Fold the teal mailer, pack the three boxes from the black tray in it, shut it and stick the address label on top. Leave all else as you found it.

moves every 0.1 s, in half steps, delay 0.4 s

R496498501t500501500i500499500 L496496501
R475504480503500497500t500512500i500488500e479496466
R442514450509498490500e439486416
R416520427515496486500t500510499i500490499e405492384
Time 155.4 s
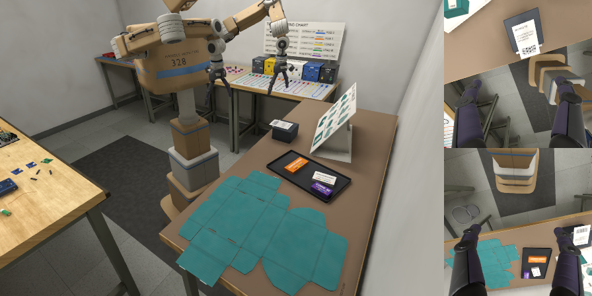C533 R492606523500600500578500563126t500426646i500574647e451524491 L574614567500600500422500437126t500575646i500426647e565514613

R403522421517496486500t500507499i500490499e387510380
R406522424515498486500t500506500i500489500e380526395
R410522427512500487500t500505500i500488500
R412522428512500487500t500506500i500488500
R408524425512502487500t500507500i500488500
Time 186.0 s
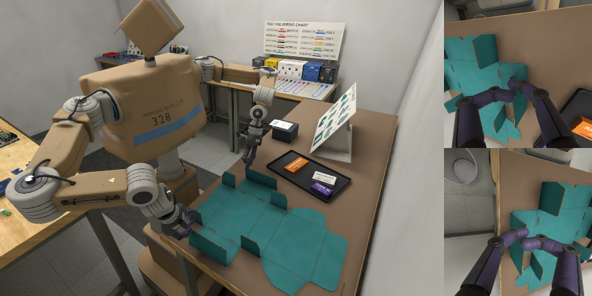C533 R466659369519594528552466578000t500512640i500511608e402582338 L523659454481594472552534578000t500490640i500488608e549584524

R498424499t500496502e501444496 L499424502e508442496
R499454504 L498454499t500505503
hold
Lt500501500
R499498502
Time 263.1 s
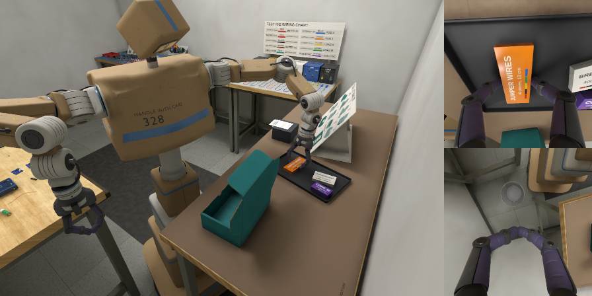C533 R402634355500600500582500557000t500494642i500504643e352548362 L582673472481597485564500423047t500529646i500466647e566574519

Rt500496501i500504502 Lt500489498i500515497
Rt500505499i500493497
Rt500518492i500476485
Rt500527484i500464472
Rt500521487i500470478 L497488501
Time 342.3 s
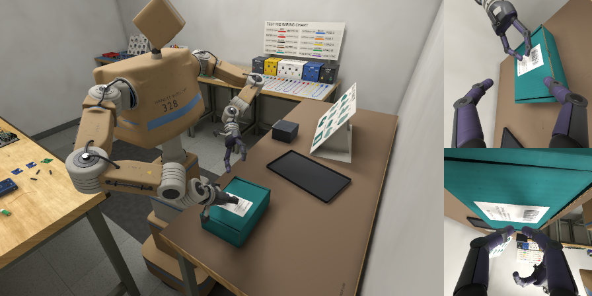C533 R500651400545567559417507555012t500485646i500514646e414586363 L508636432506544410448578535090t500554646i500447647e536597543

R497470501i500501501 L505498523498500499500
R500470500 L499498502
hold
hold
hold
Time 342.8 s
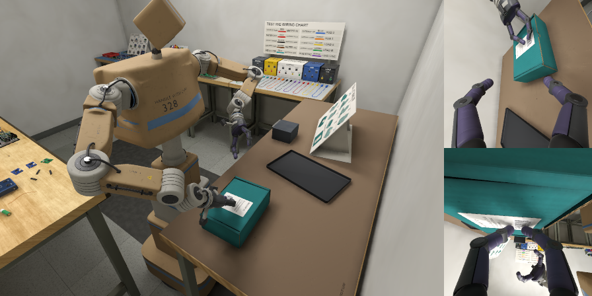C533 R498655402545567560417506555011t500485646i500514646e414588363 L516636453507541409451580533090t500554646i500447647e537595567

hold
hold
R499496502
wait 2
R499496502
hold
R497492501t500494500i500506500
R487464489t500482500i500518500
R473438473t500473500i500527500
R455440450
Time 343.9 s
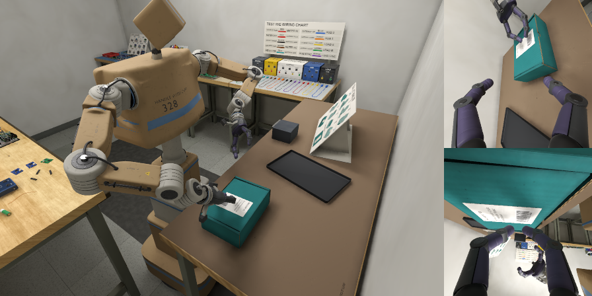C533 R499652402545567560417507555013t500485646i500515647e414587363 L516636453507541409451581532090t500554646i500447647e537596568

R442462431e457464491
R436474417t500496500
R436476417
R435478419
R437476419
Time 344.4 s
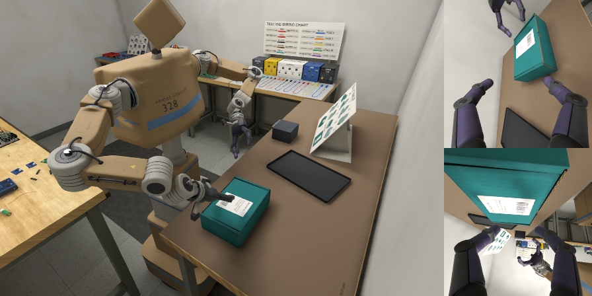C533 R492642394545567559417507555064t500459646i500540647e408582361 L516636453507541409451581532090t500554646i500447647e537596568

R437476421
R441476427
R464484455
hold
R497498503
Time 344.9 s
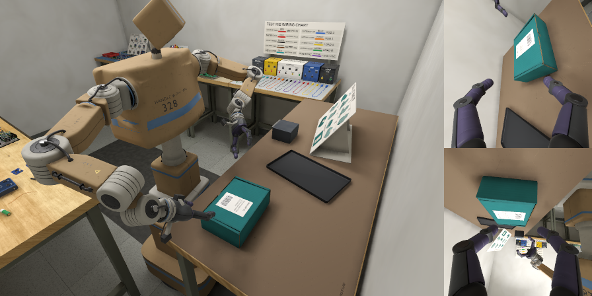C533 R474636370545566560417507555069t500457646i500543647e397573360 L516636453507541409451581532090t500554646i500447647e536596568

hold
R499496504
hold
hold
hold
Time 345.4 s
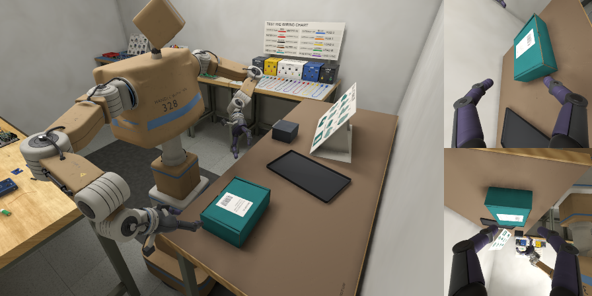C533 R470634364545566560417507555069t500457646i500543647e398572360 L516636453507541409451581532090t500554646i500447647e536595568

hold
hold
hold
hold
hold
hold
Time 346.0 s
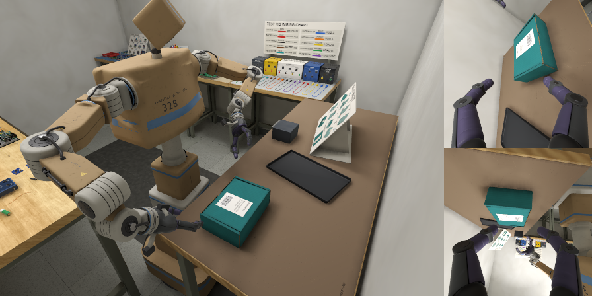C533 R470634364545566560417507555069t500457646i500543647e399571360 L516636453507541409451581532090t500554646i500447647e536596568

hold
hold
hold
hold
hold
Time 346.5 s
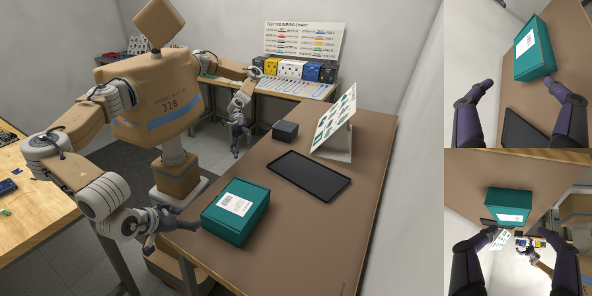C533 R470634364545566560417507555069t500457646i500543647e399571360 L516636453507541409451581532090t500554646i500447647e536596568

done
